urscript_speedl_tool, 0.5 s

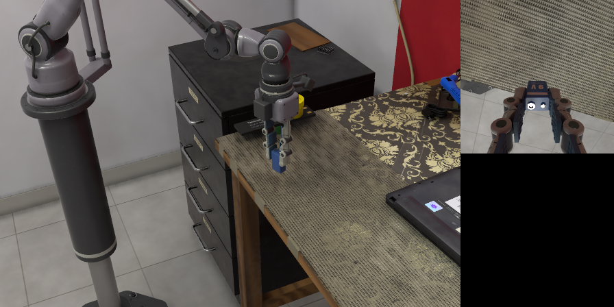R 58 702 1020, 1 100 -1, 64 -1 -77, 25. Camera 796, -3 56 82, 100 6 0

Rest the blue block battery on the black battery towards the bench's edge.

speedl(in_tool([0.084, -0.209, -0.002, 0.01, 0.02, 0.27]), a=5)
rq_move(208)
